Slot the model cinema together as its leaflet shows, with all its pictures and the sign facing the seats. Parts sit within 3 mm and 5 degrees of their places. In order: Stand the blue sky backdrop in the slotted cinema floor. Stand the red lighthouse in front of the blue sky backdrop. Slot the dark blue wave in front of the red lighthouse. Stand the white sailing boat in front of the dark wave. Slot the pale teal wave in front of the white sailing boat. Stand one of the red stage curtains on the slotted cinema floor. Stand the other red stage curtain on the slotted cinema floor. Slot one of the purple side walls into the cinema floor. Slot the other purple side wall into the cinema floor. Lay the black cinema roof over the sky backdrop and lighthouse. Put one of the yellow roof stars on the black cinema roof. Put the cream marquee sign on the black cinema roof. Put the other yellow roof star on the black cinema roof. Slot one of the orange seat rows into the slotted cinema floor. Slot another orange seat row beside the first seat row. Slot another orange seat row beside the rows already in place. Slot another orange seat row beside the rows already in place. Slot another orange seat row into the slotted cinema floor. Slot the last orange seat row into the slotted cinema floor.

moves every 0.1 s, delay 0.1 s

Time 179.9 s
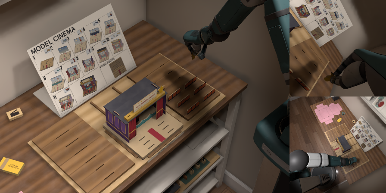C547 R544793579514596523429493570000t515541624i516554625m507545564e582671505

B532500500
B542500500
B551500500
B558500500
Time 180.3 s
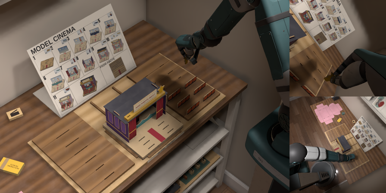C547 R533793569514596523429494570000t515541624i516554625m507545564e569671493

B564500500
B568500500
B571500500
B571500500
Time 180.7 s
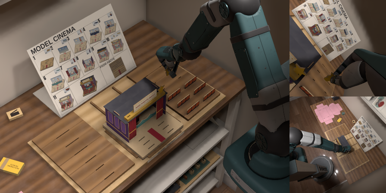C547 R516793554514596523429494570000t515541624i516554625m507545564e554671480

B569500500
B565500500
B560500500
B553500500
